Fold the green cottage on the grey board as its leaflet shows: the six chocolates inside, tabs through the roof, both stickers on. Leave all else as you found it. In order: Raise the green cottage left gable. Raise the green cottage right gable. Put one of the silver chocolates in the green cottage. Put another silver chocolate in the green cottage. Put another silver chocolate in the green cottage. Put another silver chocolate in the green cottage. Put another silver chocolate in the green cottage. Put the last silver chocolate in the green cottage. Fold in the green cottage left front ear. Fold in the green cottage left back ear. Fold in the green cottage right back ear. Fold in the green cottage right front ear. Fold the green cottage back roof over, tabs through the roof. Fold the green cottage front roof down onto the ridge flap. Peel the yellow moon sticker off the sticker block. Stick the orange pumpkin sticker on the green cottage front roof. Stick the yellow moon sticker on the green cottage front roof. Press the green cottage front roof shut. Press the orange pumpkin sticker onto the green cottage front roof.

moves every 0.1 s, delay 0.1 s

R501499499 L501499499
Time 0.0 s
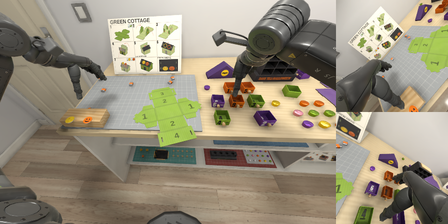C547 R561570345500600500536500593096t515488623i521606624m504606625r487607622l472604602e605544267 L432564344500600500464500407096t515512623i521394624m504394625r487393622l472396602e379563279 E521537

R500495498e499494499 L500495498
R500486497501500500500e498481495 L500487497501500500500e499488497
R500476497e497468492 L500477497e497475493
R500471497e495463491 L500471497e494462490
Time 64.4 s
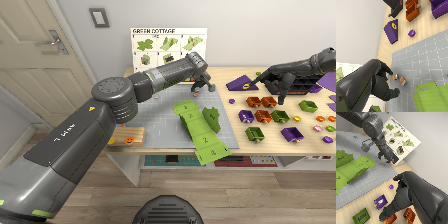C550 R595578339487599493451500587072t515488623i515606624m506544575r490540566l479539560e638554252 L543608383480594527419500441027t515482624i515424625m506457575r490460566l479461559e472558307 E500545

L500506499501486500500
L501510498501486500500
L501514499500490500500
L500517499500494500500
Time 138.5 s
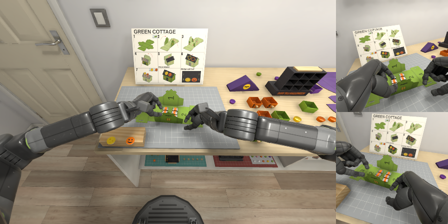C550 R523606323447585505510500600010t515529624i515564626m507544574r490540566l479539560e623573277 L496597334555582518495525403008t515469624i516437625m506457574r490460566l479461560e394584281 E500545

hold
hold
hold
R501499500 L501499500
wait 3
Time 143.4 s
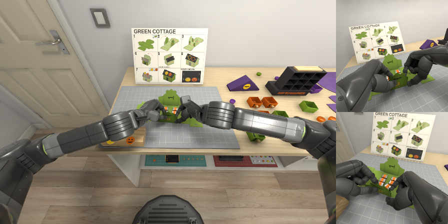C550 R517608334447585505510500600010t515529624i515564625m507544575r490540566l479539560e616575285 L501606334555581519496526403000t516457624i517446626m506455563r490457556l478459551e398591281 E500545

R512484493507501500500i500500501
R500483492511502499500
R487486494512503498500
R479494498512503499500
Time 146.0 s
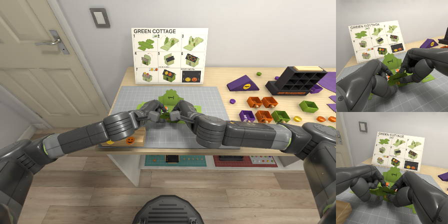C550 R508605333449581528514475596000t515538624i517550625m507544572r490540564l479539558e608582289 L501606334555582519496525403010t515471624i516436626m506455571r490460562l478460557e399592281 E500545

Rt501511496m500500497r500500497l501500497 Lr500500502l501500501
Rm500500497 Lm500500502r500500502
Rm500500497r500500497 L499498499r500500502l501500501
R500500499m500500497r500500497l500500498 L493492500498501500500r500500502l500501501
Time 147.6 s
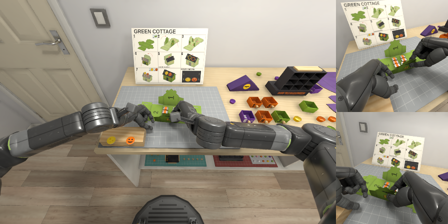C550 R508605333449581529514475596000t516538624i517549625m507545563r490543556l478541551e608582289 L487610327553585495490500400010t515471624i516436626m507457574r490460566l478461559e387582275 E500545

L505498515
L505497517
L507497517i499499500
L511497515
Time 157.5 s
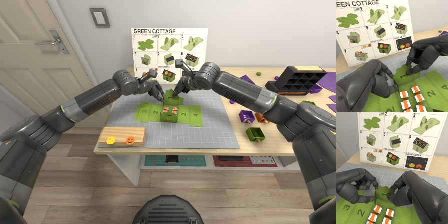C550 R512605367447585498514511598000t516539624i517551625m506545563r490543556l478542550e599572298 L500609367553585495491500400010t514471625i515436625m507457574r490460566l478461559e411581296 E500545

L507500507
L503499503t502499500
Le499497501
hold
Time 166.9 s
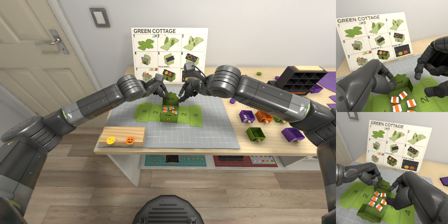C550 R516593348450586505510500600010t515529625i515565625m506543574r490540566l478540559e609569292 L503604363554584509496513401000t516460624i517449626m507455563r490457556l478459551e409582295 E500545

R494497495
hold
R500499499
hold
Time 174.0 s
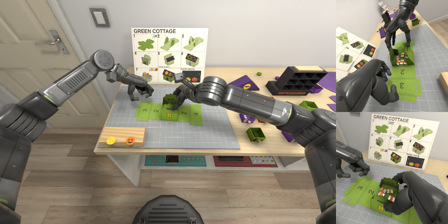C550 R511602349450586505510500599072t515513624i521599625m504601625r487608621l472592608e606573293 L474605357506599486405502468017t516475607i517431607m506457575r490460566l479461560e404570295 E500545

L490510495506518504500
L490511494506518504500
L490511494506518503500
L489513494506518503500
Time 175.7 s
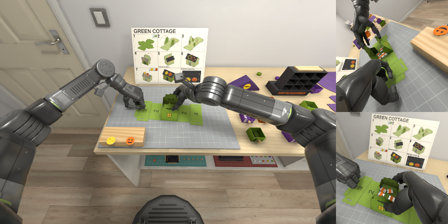C550 R511602349450586505510500600072t515513624i521599625m504601625r487608621l472592608e606573293 L466617354497600500401497510008t516475607i521448598m506457575r490460566l479461560e404574294 E500545

Li500507492
Li500507492
Li499506492
Li499505491
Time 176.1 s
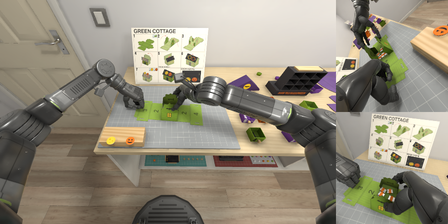C550 R511602349450586505510500600072t515513624i521599625m504601625r487608621l472592608e606573293 L466617354497600500401497510003t516475607i521457589m506457575r490460566l479461560e404574294 E500545

Rt501511500m500491501 Li499505491
Li500504491
L500502500i500503491
L500507503i500503492
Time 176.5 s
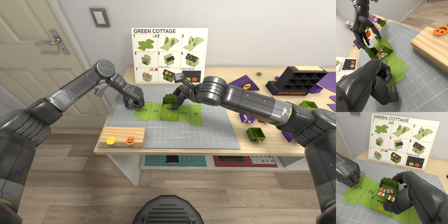C550 R511602349450586505510500600072t515513625i521599625m504600625r487608621l472592608e606573293 L466618354497600500401497510001t516475607i520462577m506457575r490460566l479461560e404574294 E500545

L500511504
L501512504
L501509502
L503504500
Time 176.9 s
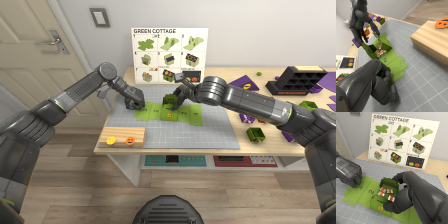C550 R511602349450586505510500600072t515512625i521599625m504600625r487608621l472592608e606573293 L466623356497600500401497510000t516475607i520464572m506457575r490460566l479461560e406576295 E500545

L504500499
L505499499e501497501
L505499499
L504499499
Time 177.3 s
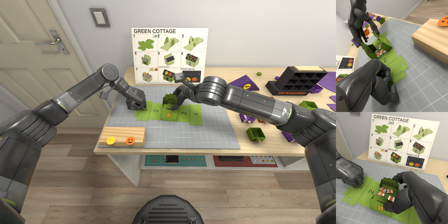C550 R511602349450586505510500600072t516512625i521599625m504600625r487608621l472592608e606573293 L467623356497600500401497510000t516475607i520465572m506457575r490460566l479461560e407576296 E500545

L504499499
L504499498
L504499498
hold
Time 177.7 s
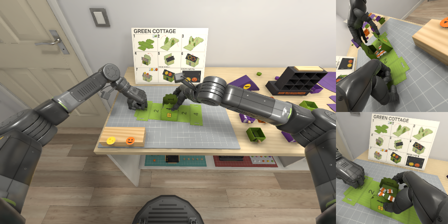C550 R511602349450586505510500600072t516512625i521599625m504600625r487608621l472592608e606573293 L469623356497600500401497510001t516476607i520465572m506457575r490460566l479461560e408576296 E500545

L502496499500500498500
L502489499500500495500
L503482499499500489500
L504478498499500484500
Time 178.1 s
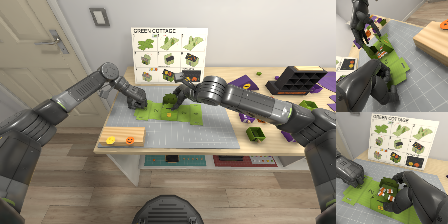C550 R511602349450586505510500600072t515512625i521599625m504600625r487608621l472592608e606573293 L469619356504600500401504510001t516477607i520465572m506457575r490460566l479461560e406576295 E500545

L506477498498500481500
L507477498498500480500
L510477498498500480500
L512478498498500480500
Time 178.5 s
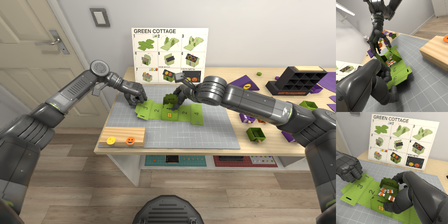C550 R512602350450586505510500599072t515512625i521599625m504600625r487608621l472592608e607573293 L473610356530595498405530509001t517476607i520465572m506457575r490460566l479461560e405580293 E500545

L514478498498501482500
L516478497499500486500e504504501
L519478497499500490500e504501502
L520479497499500493500e506500504
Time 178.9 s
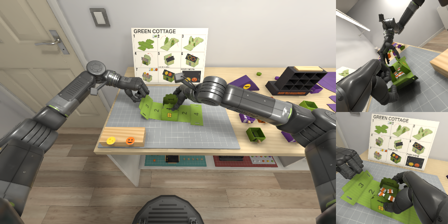C550 R511602350450586505510500600072t515513625i521599625m504600625r487608621l472592608e606573293 L480601355548587496413549508000t517476607i520465572m506457575r490460566l479461560e406582293 E500545

L521481497499500494500e507500505
L522482497500500495500
L523484496500500495500
L524485497500500494500
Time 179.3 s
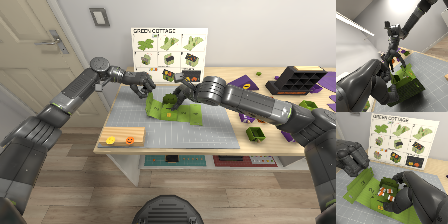C550 R511602349450586505510500599072t515513625i521599625m504600625r487608621l472592608e606573293 L489594354555583495417555508000t517476607i520465572m506457575r490460566l479461560e409582295 E500545

L525487497500500494500
L526490496499500494500
Rt499511498i499498500m501491500 L524493496499500492500
L521497497499500490500
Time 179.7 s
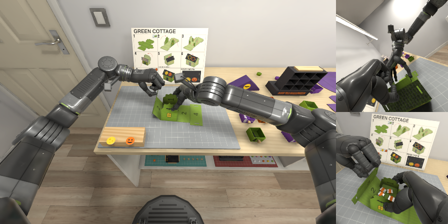C550 R511602349450586505510500600072t515513625i521599625m504600625r487608621l472592608e606573293 L499590353562578494422563508000t517476607i520465572m506457575r490460566l479461560e414584296 E500545

L514502498499500488500
L506508499499500489500
L500509499499499491500
hold
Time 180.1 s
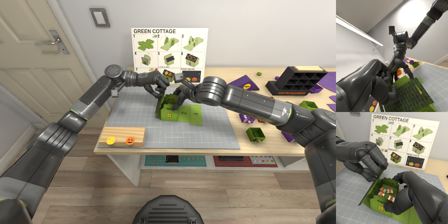C550 R511602349450586505510500599072t515513624i520599625m504600625r487608621l472592608e606573293 L503592353573568493433574506000t517475607i520465572m506457575r490460566l479461560e418591294 E500545

hold
hold
hold
Rt500506500i500499501m501496501 L500500499
Rt500501500i500501500m500500501 L499501499500501499500
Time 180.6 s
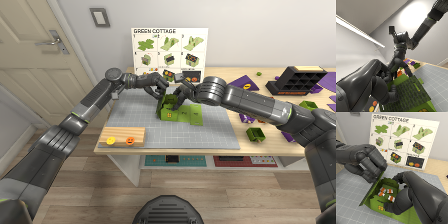C550 R511602349450586505510500599072t515512624i521599625m504601625r487608621l472592608e606573293 L503592353574567493433574506000t517475607i520465572m506457575r490460566l479461560e417592294 E500545

Rt500499500m500501500r500501499l500501500
Rt500498500i500502500m500501500r500502499l500502499 L500501499
Rt500498500i500502500m500502500r500503498l500503499 L500500499500500499500
Rt500497500i500503500m500503500r500504498l500503499 L500501499
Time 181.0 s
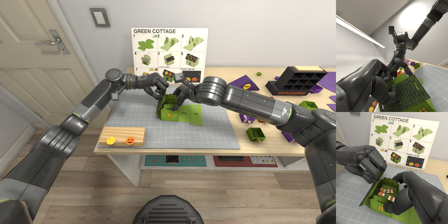C550 R511602349450586505510500599077t515510624i521602625m504603625r487610620l472592608e606573293 L503593353575566492434575506000t517475606i520465572m506457575r490460566l479461560e418592294 E500545

Rt500488500i500506498m500508498r500509495l500507497 L500500499
Rt500479499i500510495m500512495r500511493l500508496
Rt500477496i500515491m500515491r500513490l500513492
Rt501484496i500513492
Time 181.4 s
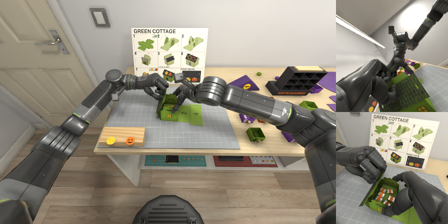C550 R511602349450586505510500600096t515490624i521611622m504615621r487621612l473601604e606573293 L503593353575566492435576506000t517475606i520465572m506457575r490460566l479461560e418593294 E500545

R501497500i501507495m500505497r500508494l499509494
R502495502i500500499m500499501r500503498l499506496
R503494503t500499499i500497502m500496503r500500501l499504498
R503495502m500498501
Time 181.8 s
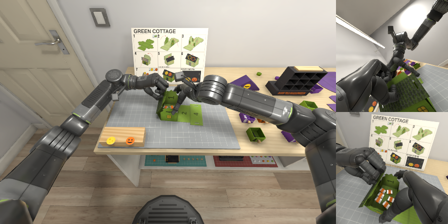C550 R512601350450586505510501600096t515483621i521616618m504617619r487627608l472608600e606572293 L503593353575566492435576506000t517475606i520465572m506457575r490460566l479461560e418593294 E500545

R502495502i500496503m500495503r500493506
R502495502i500495503m500495503r500488509
R501496501r500487509
Rt500499499i500496502m500498501r500490506
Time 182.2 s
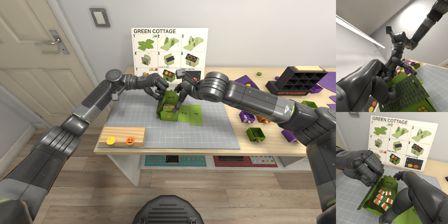C550 R513600351450586505510500600096t515483620i521611621m504613622r487617616l472609599e607571293 L503593353575566492435576506000t517475606i520465572m506457575r490460566l479461560e418593294 E500545

Rt500504501i500496502m500498501
Rt500501500i500499500m501500500
Rt500504501i500498500m500499500
Rt500507502i500497501m500498500
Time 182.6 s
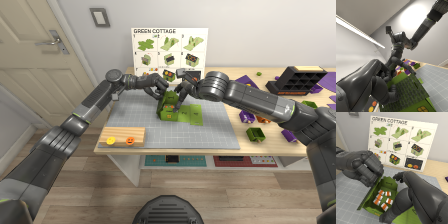C550 R513599351450586505510500599096t515485621i521608622m504612622r487612619l472609599e607571293 L503593353575566492435576506000t517475606i520465572m506457575r490460566l479461560e418593294 E500545

Rt500509503i500496502
Rm500498501
Rt500504501
Rt500501500m500499501
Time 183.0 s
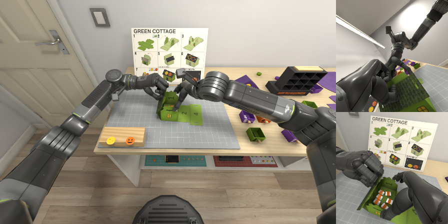C550 R513599351450586505510500600096t515494623i521605624m504609623r487612619l472609599e607571293 L503593353575566492435576506000t517475606i520465572m506457575r490460566l479461560e418593294 E500545

Rt500497499i500502499
Rt500495499i500503499
Rt500495499m500501500
Rt500493498i500504498m500503499r500501500l500501499
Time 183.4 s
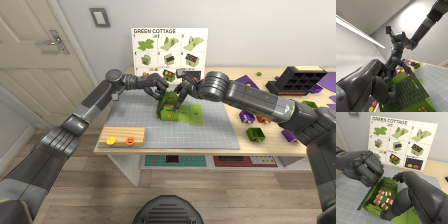C550 R513599351450586505510500600096t515490623i521607623m504609623r487612619l472609599e607571293 L503593353575566492435576506000t517475606i520465572m506457575r490460566l479461560e418593294 E500545

Rt500491497i500505497m500505498r500502499l500502498
Rt500492497i500506497r500503499
Rl500502499
hold
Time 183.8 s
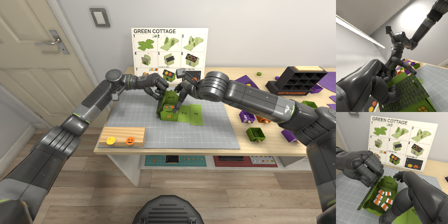C550 R513599351450586505510500600096t515481619i521613620m504614621r487614618l472611597e607571293 L503593353575566492435576506000t517475606i520465572m506457575r490460566l479461560e418593294 E500545

Rt500499499
R500499498
hold
hold
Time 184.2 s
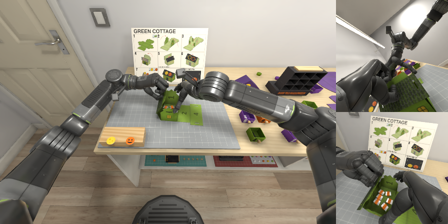C550 R513600351450586505510500600096t515480619i521614620m504614621r487615618l472612597e607571293 L503593353575566492435576506000t517475606i520465572m506457575r490460566l479461560e418593294 E500545

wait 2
Rt500504503i500495503m500495503r500495502l500495503
hold
Rt500505503
Rt500505502i500496502
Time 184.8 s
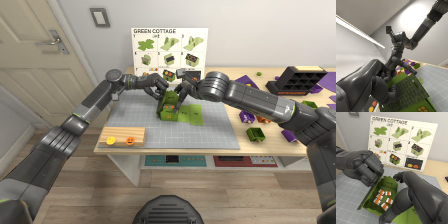C550 R513600351450586505510500600096t515484621i521609622m504609624r487610620l472607600e607571293 L503593353575566492435576506000t517475606i520465572m506457575r490460566l479461560e418593294 E500545

Rt500510503i500494502m500497501
Rt500508502i500495501m500498500
Rt500504501i500498500
Rt500499499i500502499
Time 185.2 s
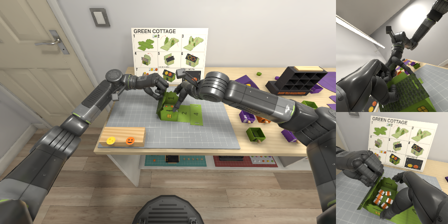C550 R513600351450586505510500600096t515492624i521604624m504607624r487610620l472606600e607571293 L503593353575566492435576506000t517475606i520465572m506457575r490460566l479461560e418593294 E500545

Rt500496499m500501500
hold
Rt500499500
Rt500501500
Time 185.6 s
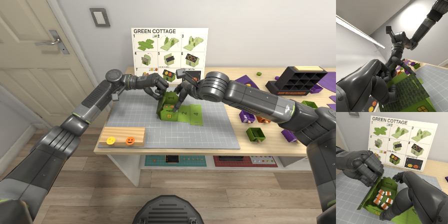C550 R513600351450586505510500600096t515489623i521606623m504608624r487610620l472606600e607571293 L503593353575566492435576506000t517475606i520465572m506457575r490460566l479461560e418593294 E500545

Rt500501500
Rt500499500i500501500m500501500l500501500
Rt500495499i500503499m500503499r500501500l500502499
Rt500494497i500504498m500503498r500502499l500502499
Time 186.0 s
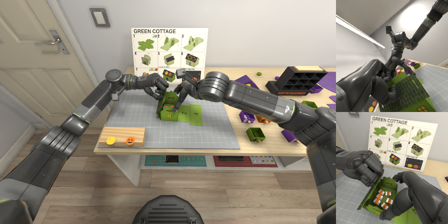C550 R513600351450586505510500600096t515488623i521607623m504609624r487610620l471608600e607571293 L503593353575566492435576506000t517475606i520465572m506457575r490460566l479461560e418593294 E500545

Rm500503498
Rt500497498
Rm500501500
Ri500501500l500501499
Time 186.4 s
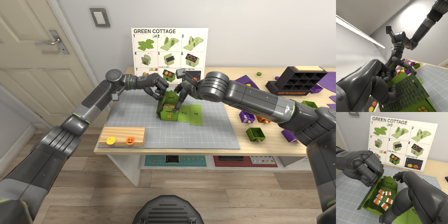C550 R513600351450586505510500600096t515483620i521610621m504612622r487612619l472608600e607571293 L503593353575566492435576506000t517475606i520465572m506457575r490460566l479461560e418593294 E500545

hold
Rl500502499
hold
hold
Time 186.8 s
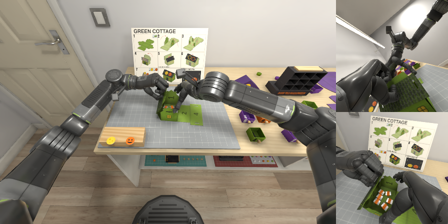C550 R513600351450586505510500600096t515483620i521611621m504612623r487612619l472609599e607571293 L503593353575566492435576506000t517475606i520465572m506457575r490460566l479461560e418593294 E500545

R500499500l500500499 L501499499
Rl500499500 L503500499500500499500e500498501
L504501499e501499501
L503501499
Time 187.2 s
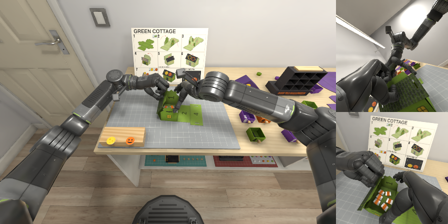C550 R513600351450586505510500600096t515483620i521611621m504612623r487612619l472609599e607571293 L504594353576565492435576506000t517475606i520465572m506457575r490460566l479461560e418592294 E500545

L503501499501500499500
L503501499
L504500499
L504499499
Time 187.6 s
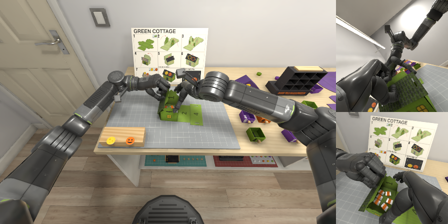C550 R513600351450586505510500600096t515483620i521611621m504612623r487612619l472609599e607571293 L505594353576564493436577507000t517475606i520465572m506457575r490460566l479461560e419593294 E500545

L504499498
L504499498
L504500498
hold
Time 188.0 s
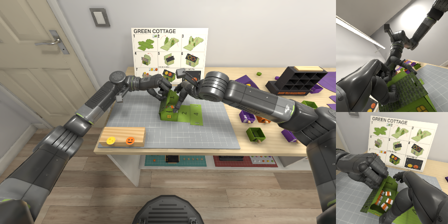C550 R513600351450586505510500600096t515483620i521611621m504612623r487612619l472609599e607571293 L507594353576564493436577507000t517475606i520465572m506457575r490460566l479461560e420593294 E500545

L502500499
L502500499
L501501499
L500501499
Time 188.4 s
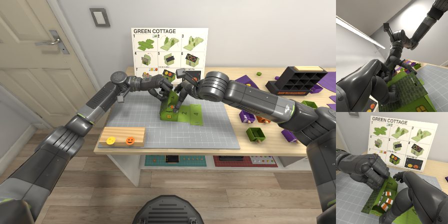C550 R513600351450586505510500600096t515483620i521611621m504612623r487612619l472609599e607571293 L508595353576564493436577507000t517475606i520465572m506457575r490460566l479461560e420594294 E500545

hold
hold
Rt500497498i500502498m500503498r500503498l500503498
Rt499495497i500505496m500505496r500506497l500506496
L500499499
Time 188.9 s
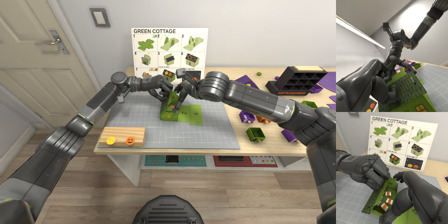C550 R513600351450586505510500600096t515480619i521613620m504614621r487614617l471612597e607571293 L508595353576564493436577507000t517475606i520465572m506457575r490460566l479461560e421594294 E500545

Rt500497499i500504498m500503498
R501497499
R505491499t501499500
R508484499
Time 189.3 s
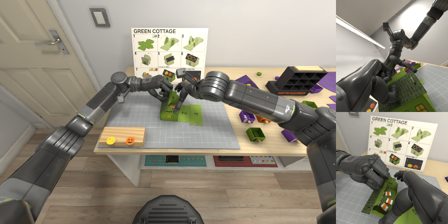C550 R513598351450586505510501600096t515477618i521617618m504617619r487617616l471615595e607571293 L508595353576564493436577507000t517475606i520465572m506457575r490460566l479461560e421594294 E500545

R510481498
R510482498
R507488498
hold
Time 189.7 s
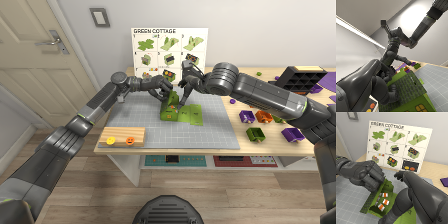C550 R517592351450586505510500599096t515477617i521617618m504617619r487617616l471615595e610568292 L508595353576564493436577507000t516475606i520465572m506457575r490460566l479461560e420594294 E500545

R500499499
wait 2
Ri500499500m500499500
Rt499502501i498497502m500483502r500491502l500498502
Rt499506503i496493504m500448491r500458501l501480510
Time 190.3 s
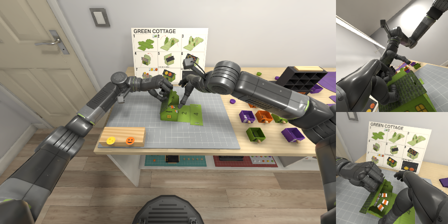C550 R517592351450586505510500600096t515477618i521616618m504613620r487616616l472614595e610568292 L508595353576564493436577507000t517475606i520465572m506457575r490460566l479461560e421594294 E500545

Rt500509505i495491505m502433468r501433480l505444507
Rt500510505i496492504m502449458r503435457l507429479
Rt501506503m502476468r503464451l506448457
Rt500503501m501494486r502489469l504477461
